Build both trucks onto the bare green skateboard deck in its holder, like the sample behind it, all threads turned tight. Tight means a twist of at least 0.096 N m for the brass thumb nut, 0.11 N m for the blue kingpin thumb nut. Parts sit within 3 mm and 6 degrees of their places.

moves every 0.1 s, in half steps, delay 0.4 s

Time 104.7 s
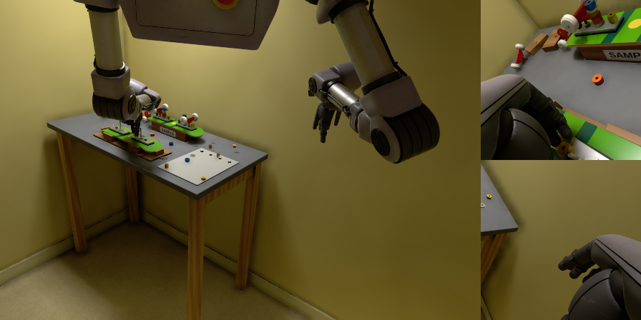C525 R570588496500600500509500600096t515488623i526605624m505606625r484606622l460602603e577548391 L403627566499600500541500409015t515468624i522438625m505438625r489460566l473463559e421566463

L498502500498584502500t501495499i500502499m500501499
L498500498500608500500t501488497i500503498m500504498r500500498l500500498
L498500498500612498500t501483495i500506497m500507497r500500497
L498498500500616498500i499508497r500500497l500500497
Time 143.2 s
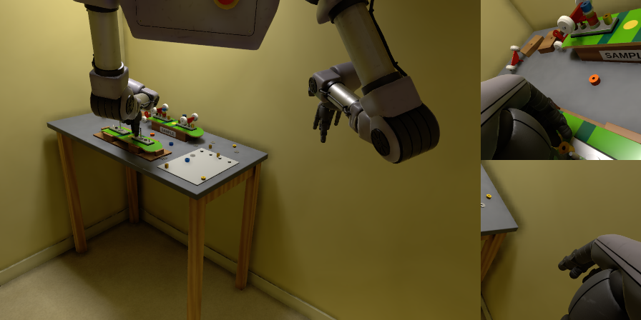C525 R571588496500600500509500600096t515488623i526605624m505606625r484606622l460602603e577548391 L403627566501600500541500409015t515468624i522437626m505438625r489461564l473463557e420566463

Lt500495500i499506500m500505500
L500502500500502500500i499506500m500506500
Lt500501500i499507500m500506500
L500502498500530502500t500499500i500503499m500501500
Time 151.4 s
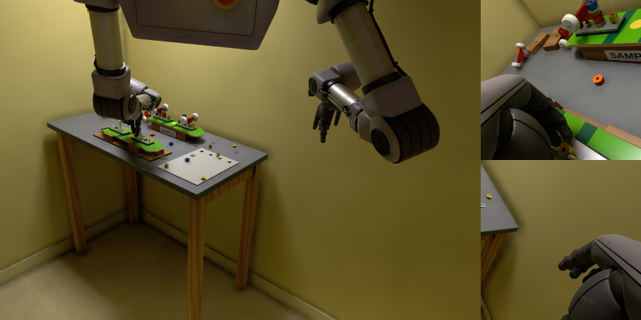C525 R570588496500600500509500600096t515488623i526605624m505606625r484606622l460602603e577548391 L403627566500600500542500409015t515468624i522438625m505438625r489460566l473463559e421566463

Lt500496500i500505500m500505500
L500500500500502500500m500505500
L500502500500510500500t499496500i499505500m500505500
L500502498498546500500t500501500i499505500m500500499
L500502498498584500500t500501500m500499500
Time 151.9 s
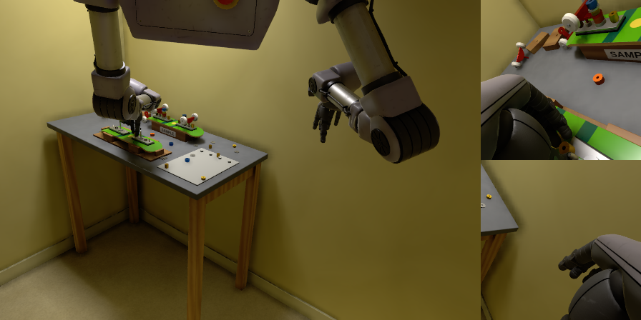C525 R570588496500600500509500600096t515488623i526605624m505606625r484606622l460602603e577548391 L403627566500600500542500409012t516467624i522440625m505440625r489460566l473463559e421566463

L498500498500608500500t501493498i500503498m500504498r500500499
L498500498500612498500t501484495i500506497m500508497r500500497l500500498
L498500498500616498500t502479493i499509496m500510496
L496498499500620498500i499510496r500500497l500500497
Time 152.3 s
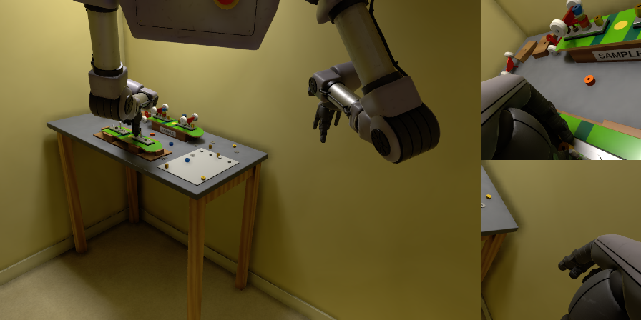C525 R571588496500600500509500600096t515488623i526605624m505606625r484606622l460602603e577548391 L403627565500600499523499403008t515466624i521444626m505442625r489460566l473463559e419566463

L496498501500620498500t500482493m500510496r500500497
L497498504500612498500r500500497l500500498
L497498504498596498500r500500497l500500498
L500496502498556500500
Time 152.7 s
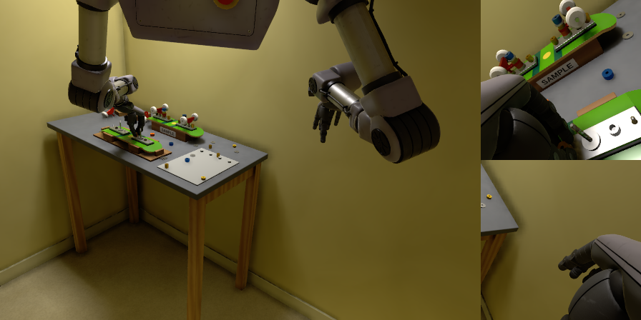C525 R570588496500600500509500600096t515488623i526605624m505606625r484606622l460602603e577548391 L403628565499600500438499421004t517463624i521445625m505444625r489460563l473463557e402560471

Lt498483493r500499497l500499498
L500498502500504500500
Lt498486495i500506498m500508496l500499498
Lt498488496r500499499
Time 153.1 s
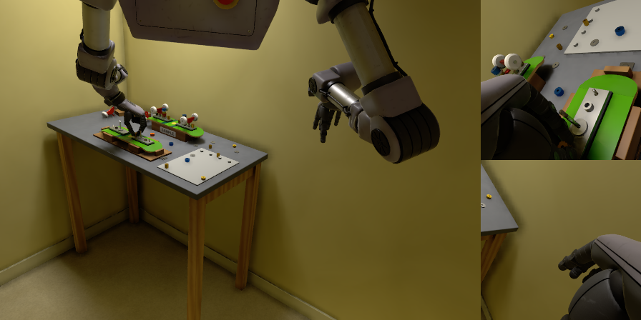C525 R571588496500600500509500600096t515488623i526605624m505606625r484606622l460602603e577548391 L402628565500600500404500471004t517463624i521445625m505444625r489460559l473463554e401550488

Lt499492498i500504499m500505498
L500498502500498500500t500498499i500501499m500501499l500500501
L500500502500486502500t500500499i500500499m500499500r500501501
L500500502500450502500i500499500
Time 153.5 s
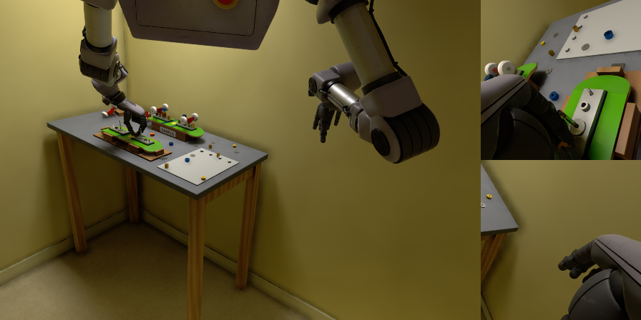C525 R570588496500600500509500600096t515488623i526605624m505606625r484606622l460602603e577548391 L402628565500600500403500475004t516464624i521445625m505444625r488459557l473461552e402548492

L500500502500416500500t499500500m500499500
L500498500500396500500t499500500i500500499m500499500
L500498500500388500500t500503500i500498499m500497500
L502500500502384500500
L502500500502384500500i500498500
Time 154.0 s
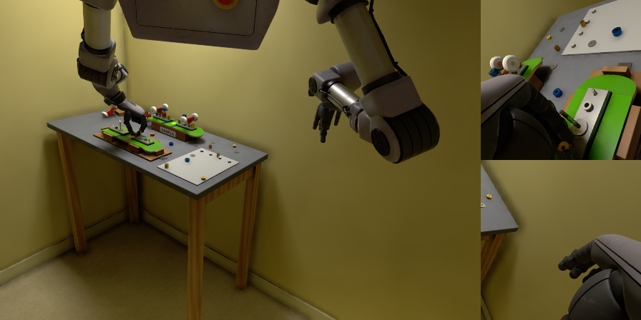C525 R571588496500600500509500600096t515488623i526605624m505606625r484606622l460602603e577548391 L402628565499600500411499454009t517466624i521443625m505442626r488459557l473461553e401555481

L502500502502388500500t500499500
L502500502502386500500
L502502500502404502500t499499500i500499500m500499499r500501504l500501503
L502500502502444502500i500499501m500499500r500501506l500501505
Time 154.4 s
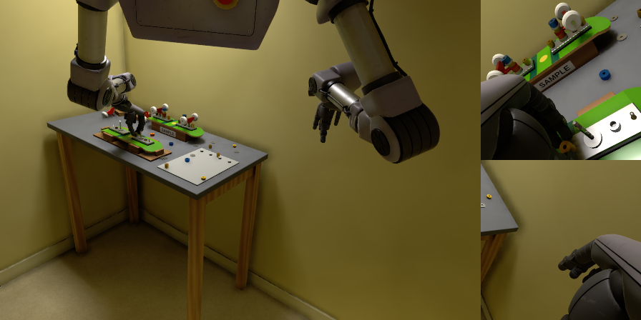C525 R570588496500600500509500600096t515488623i526605624m505606625r484606622l460602603e577548391 L402627565500600499469499405014t516468624i522440625m505439626r488459557l473461553e408564464

Lt499501501i500499501m500499500r500501506l500501505
L498502500r500500504
L502502498498500502500
Lr500499502l500500501
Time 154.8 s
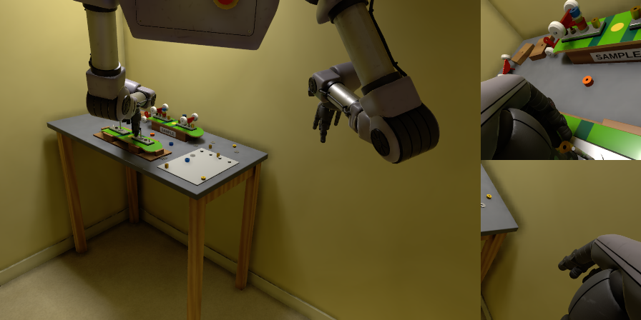C525 R571588496500600500509500600096t515488623i526605624m505606625r484606622l460602603e577548391 L403627565501600500534500406013t516467624i522439625m505439625r489460558l473462554e419566462

hold
L498502500t500496500i500504500m500503500r500500501
Lt500493500i499506500m500505500
L500500500500502500500i499506500m500505500
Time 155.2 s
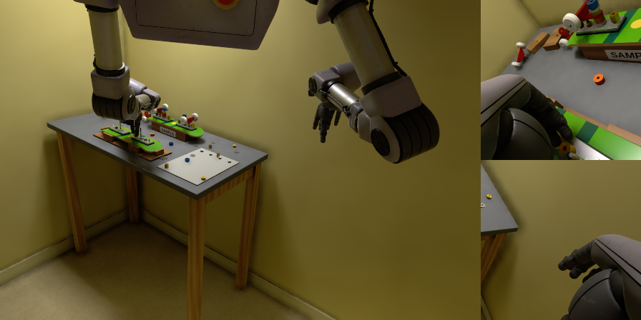C525 R570588496500600500509500600096t515488623i526605624m505606625r484606622l460602603e577548391 L403627566500600500542500409015t515468625i522438626m505438625r489460565l473463559e421566463

L500500500t500499500i500505500m500505500
L498502500500518500500t500494498i500504499m500502499
L498502498500558500500t501486495i499507497m500504497r500500498l500500499
L499502496500592500500t502478492i499509496m500507496r500500497l500500497
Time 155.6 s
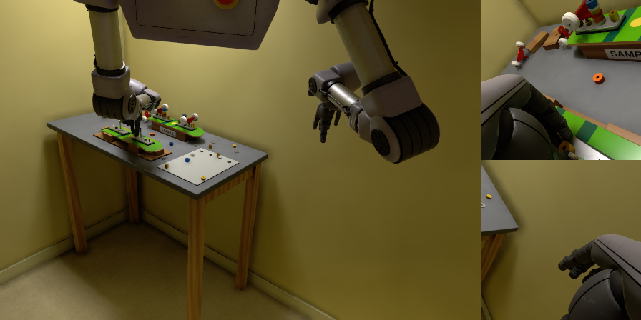C525 R570588496500600500509500600096t515488623i526605624m505606625r484606622l460602603e577548391 L403627566500600500542500409010t515466625i521441626m505440625r489460566l473463559e421566463

L496500497500610500500t502477491i499511495m500509495r500500497
L496500499500614500500t501479492m500509496r500500497l500500497
L496500501500616500500r500500497
L496500501500616498500m500509496r500500497l500500498
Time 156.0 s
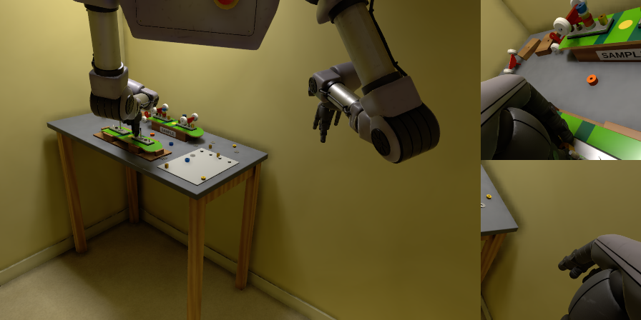C525 R571588496500600500509500600096t515488623i526605624m505606625r484606622l460602603e577548391 L403627566500600500527500404006t515464625i521444626m505443625r489460566l473463559e418566462

L496498501500614498500
L495498503500610498500i499509497r500499497l500499498
L497498504500588498500
L500498502498550498500
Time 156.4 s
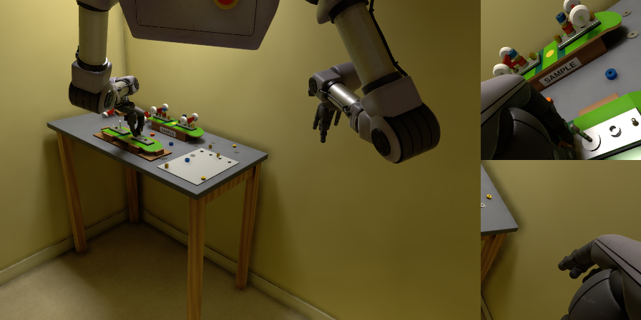C525 R570588496500600500509500600096t515488623i526605624m505606625r484606622l460602603e577548391 L403628565499600500443499418004t516463624i521445625m505443625r489460561l473463555e402559472

Lt499480492i499512495r500499498l500499498
hold
Lt498485495i499509497m500506498r500499499
Lt498484494i499510496m500506497r500499499l500499499
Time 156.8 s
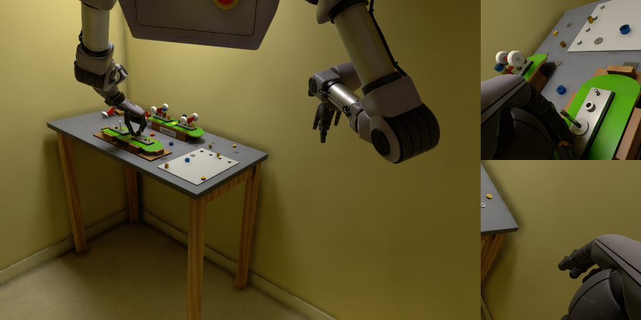C525 R570588496500600500509500600096t515488623i526605624m505606625r484606622l460602603e577548391 L402628565500600501406500467004t517463624i521443626m505443625r488459558l473462553e401550489

Lt499486495i499508497
Lt500494498i500503499m500502499
L500500502500494500500t501500500i500499500m500499500r500501501l500501501
L500500502500462502500
L500500502500426502500t499500500i500499500m500499500
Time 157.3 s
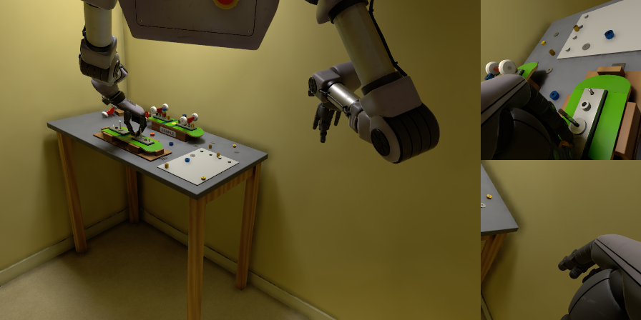C525 R570588496500600500509500600096t515488623i526605624m505606625r484606622l460602603e577548391 L402628565500600500403500474005t516463625i521443626m505443625r488457555l472460551e402548493

L500500498502400500500t499500500m500498500
L502500500502390500500t500502500i500498500m500497500
L502500500502384500500t500504499i500497499m500496500
L502498502502384500500t500503499i500497499m500498500
L502498502502386500500r500501504l500501503
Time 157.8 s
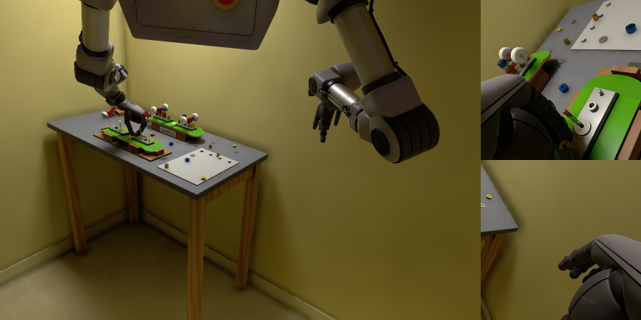C525 R570588496500600500509500600096t515488623i526605624m505606625r484606622l460602603e577548391 L402628565499600499413499451009t517465625i521441626m505442625r488458556l473461552e401554483

L502500502502388500500t499500500i500499500r500501505l500501505
L502500502502394502500r500501506l500501505
L502498502504430503500r500501505l500500504
Lr500500504l500500503
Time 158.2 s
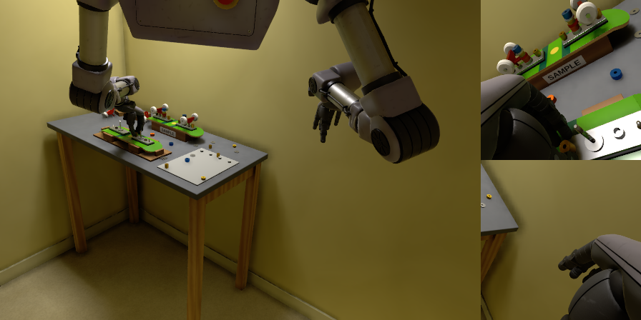C525 R570588496500600500509500600096t515488623i526605624m505606625r484606622l460602603e577548391 L402627565500600498474498404015t516468624i522438625m505438625r488458556l473461552e407563465

Li500501500m500499500
hold
Lt500498500m500501500r500500501
Lt500495500i500504500m500504500
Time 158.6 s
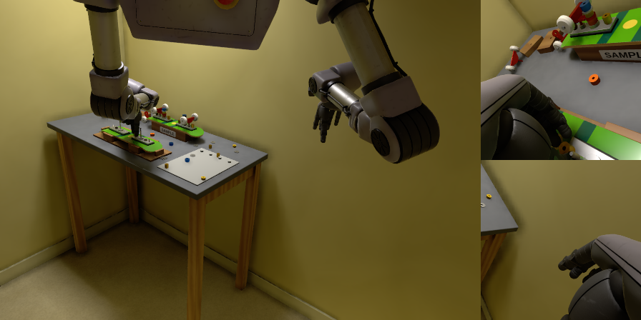C525 R571588496500600500509500600096t515488623i526605624m505606625r484606622l460602603e577548391 L403627566501600500542500409016t515469624i522437625m505438625r489460564l473462558e421566463

Li500504500
L500502500498502500500t499500500i500505500m500504500
L500502500498510500500i500505500m500504500
L498502500500546500500i500503500m500504500
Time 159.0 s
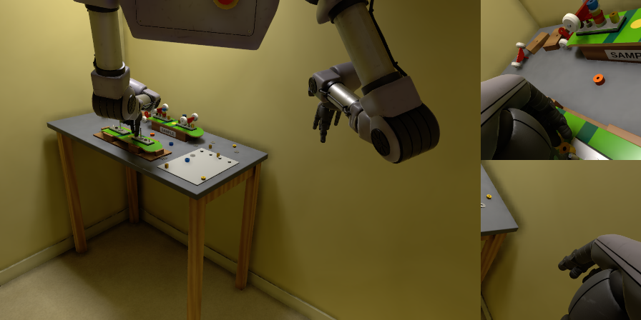C525 R570588496500600500509500600096t515488623i526605624m505606625r484606622l460602603e577548391 L403627566500600500542500409014t515468624i522438625m505439625r489460566l473462559e421566463

L498502498500584500500t501494498i500501499m500500499
L497500495500606500500t501487496i500504498m500503498r500500498l500500498
L498500498500612500500t502481493i499509496m500506496r500500497
L498498500500616500500t501482494i499512496m500508497r500500497l500500497
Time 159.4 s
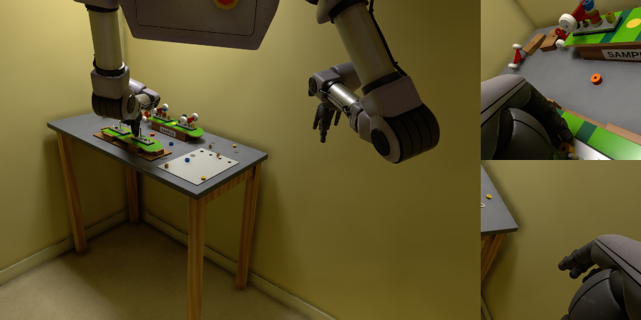C525 R570588496500600500509500600096t515488623i526605624m505606625r484606622l460602603e577548391 L403627566500600500537499407009t515467625i521444626m505443625r489460566l473462559e420566464

L498498500500616498500r500500497
L498498500500616498500t500483494m500507497r500500497l500500498
L498500502500606498500r500500497l500500498
L498500502498594498500i499512495r500500497l500500498
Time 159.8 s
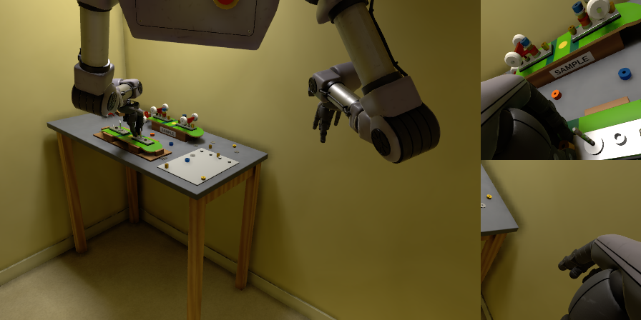C525 R570588496500600500509500600096t515488623i526605624m505606625r484606622l460602603e577548391 L402628565499600499457499410005t516464624i521443625m505444624r489460563l473462557e405562467

L500498500498562498500
L502498498500526500500t498483494m500504498r500499497l500499498
L501500496t498486495i499512495m500502499l500499498
Lt498488496i499511496m500501499l500499498
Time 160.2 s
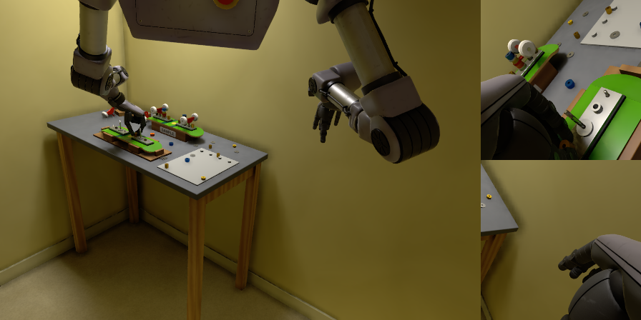C525 R570588496500600500509500600096t515488623i526605624m505606625r484606622l460602603e577548391 L402628565499600501410500456005t517464624i521442626m505446624r489460560l473462555e400554481

Lt498486495i499512495m500502499r500499499
Lt499484494i499513495m500503498l500499499
Lt500492497i499507497m500502499
Lt501500500i500500501m500501500r500501501l500500501
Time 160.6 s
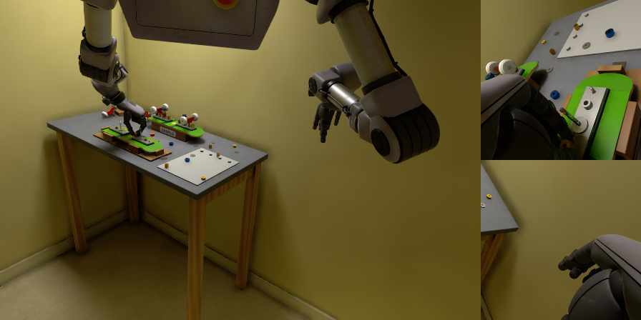C525 R570588496500600500509500600096t515488623i526605624m505606625r484606622l460602603e577548391 L402628565500600501404500474005t515464624i521442626m505446624r488458556l473461552e402548492

L500500500500480500500t500501500i500499500m500499500l500501501
L500500500500442500500
L501500496498412500500t500501500i500500499m500499500
L503500496500396500500i500499500m500499500
L504500501502388500500t501503500i500497500m500497500
L504500499502384498500t500502500i500498500
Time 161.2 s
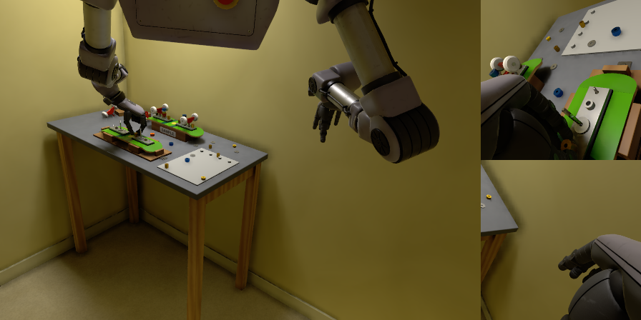C525 R570588496500600500509500600096t515488623i526605624m505606625r484606622l460602603e577548391 L402628566499600500407500464008t516465624i522440626m505445624r488459557l473461552e402549490

L502498502502386500500t500501500m500499500
L502498502502386500500t500499500m500499500
L504498503502384502500t499500500m500498500r500501504l500501503
L502498502504412503500m500497501r500501506l500501505
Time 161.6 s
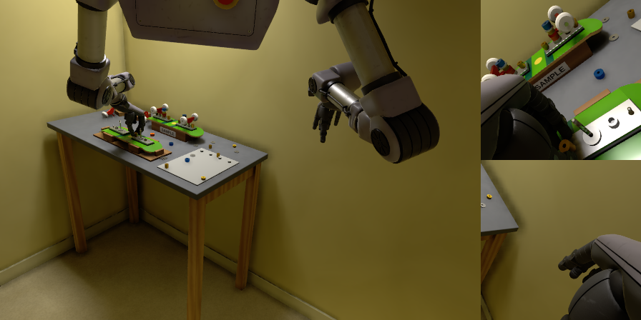C525 R570588496500600500509500600096t515488623i526605624m505606625r484606622l460602603e577548391 L402628565499600499455499411013t516468624i522438626m505442624r488459557l473461552e403561470

L501498504504452503500r500501506l500501505
L500500502r500500505l500500504
hold
hold
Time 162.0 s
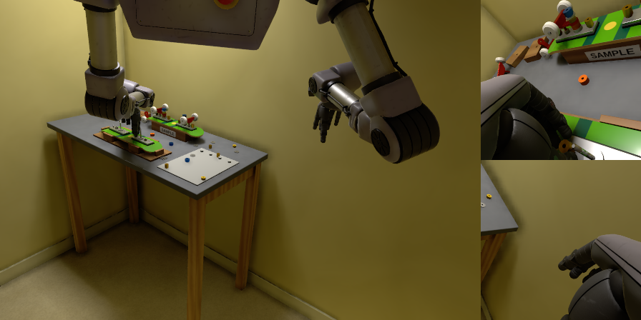C525 R571588496500600500509500600096t515488623i526605624m505606625r484606622l460602603e577548391 L403627565501600499531499405014t515468624i522437626m505440624r489460559l473462554e417566462

Lt500497500i500505499m500503500r500500501l500500501
L500500500500502500500t500495500i499506499m500505500
Lt501500500
L500500500500510500500t500501500i500504500m500505500
L500502500498546500500m500505500
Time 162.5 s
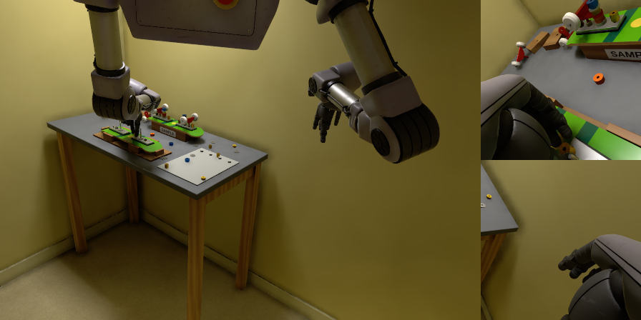C525 R570588496500600500509500600096t515488623i526605624m505606625r484606622l460602603e577548391 L403627566500600500542500409015t515468624i522437626m505439625r489460566l473462559e421566463

L498502498498584500500i500504500m500500499
L496502497500606500500t500497499i500501500m500501499
L498500498500610500500t501490497i500504498m500504498r500500499l500500499
L498500498500616500500t502483495i499508497m500508497r500500497l500500497
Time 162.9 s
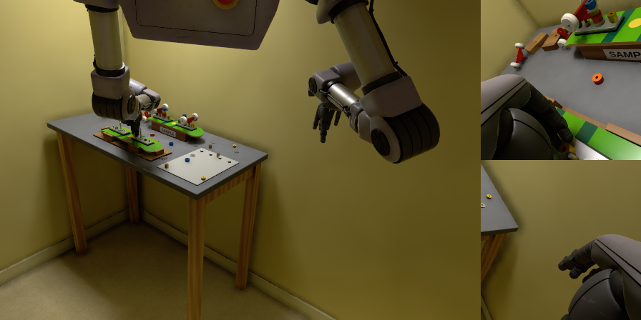C525 R570588496500600500509500600096t515488623i526605624m505606625r484606622l460602603e577548391 L403627566500600500540500408010t515468625i521443625m505443625r489460566l473462560e421566463

L498500498500618498500t502480493i499512495m500509496
L498498500500614498500t501482494i499513495r500500497l500500498
L498498500498608498500t499483494r500500497l500500498
L498498500498598498500i499514494m500506497r500500497l500500498
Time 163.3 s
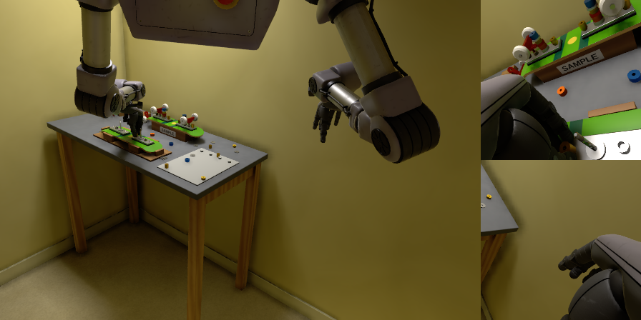C525 R570588496500600500509500600096t515488623i526605624m505606625r484606622l460602603e577548391 L403628565499600499476499403008t515467624i521443626m505445625r489460566l473462559e408564464

L498498500498562498500t496484494m500504498r500500497l500500498
hold
Lt495484494r500499497l500499498
L500500498500500500500
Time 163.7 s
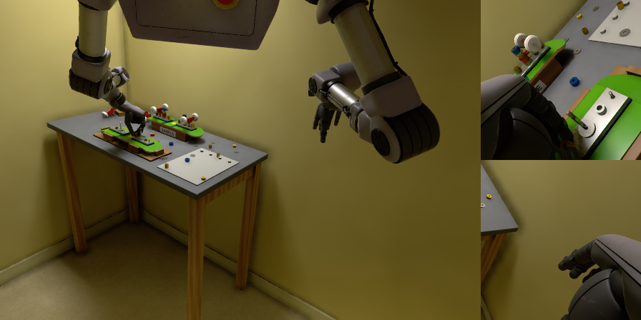C525 R570588496500600500509500600096t515488623i526605624m505606625r484606622l460602603e577548391 L402628565499600500414499449003t519464624i521443626m505449624r489460562l473462556e401554482

hold
Lt494484494r500499499l500499498
hold
hold
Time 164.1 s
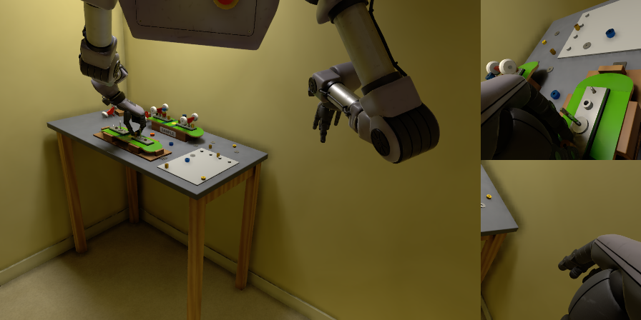C525 R570588496500600500509500600096t515488623i526605624m505606625r484606622l460602603e577548391 L402628565500600501404500474003t519464624i521442626m505449624r489460558l473462554e402548493

Lt494487495i499512495m500503498r500499499l500499500
L500500500t498495498i500505498m500501499r500499500
Lt501500500i500501500m500500499r500501500l500500501
Lt500501500i500499500m500499500l500501500
hold
Lt500501500m500499501
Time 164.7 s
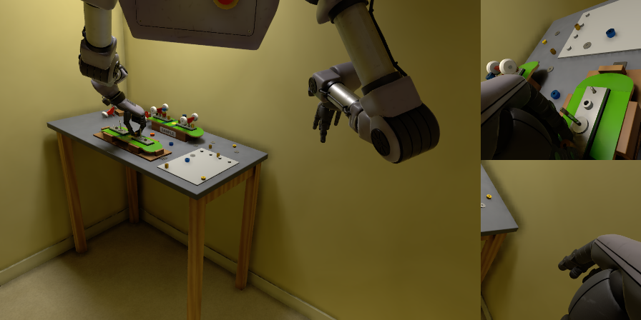C525 R570588496500600500509500600096t515488623i526605624m505606625r484606622l460602603e577548391 L402628565500600501404500473004t518464624i521442626m505449624r488458556l472460551e402548492

Lt500502500i500498500m500497500
Lt499506500i501495499m500490500r500500503l500501502
Lt498505500m500486501r500501505l500501505
Lt497503500i500498500m500488501r500500506
Lt497500500m500496501r500501506l500501505
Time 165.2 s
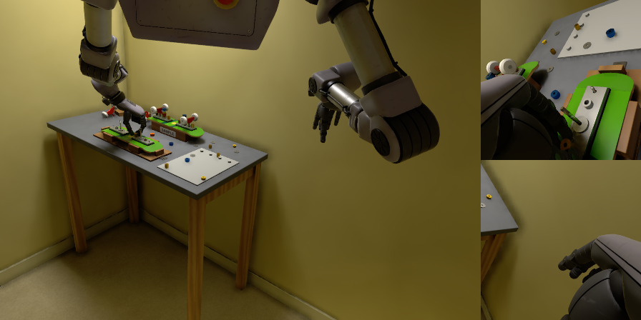C525 R570588496500600500509500600096t515488623i526605624m505606625r484606622l460602603e577548391 L402628565500600501404500474008t519467624i522439626m505447624r488459556l472461551e402548493

Lm500501500
Lm500502500r500500503
Ll500500501
Lr500500501l500500501
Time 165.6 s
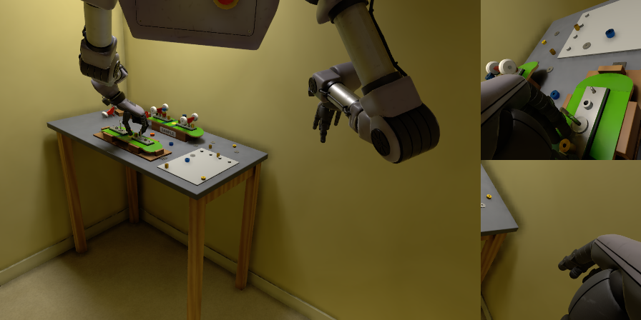C525 R570588496500600500509500600096t515488623i526605624m505606625r484606622l460602603e577548391 L402628565500600501404500474022t516471624i522435625m505434625r489459562l473462556e402548492

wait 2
Lt500498501i500502500m500502501
L500500500500492500500t500497499i500503499m500501500
L500500498500462500500t501490497i499506498m500504498r500500498l500500498
L503502492500428500500t500499500i500501500m500501500r500500499l500499500
L504502490500408500500r500500501l500500501
L505500497500402498500t501500500m500500501r500500501l500500501
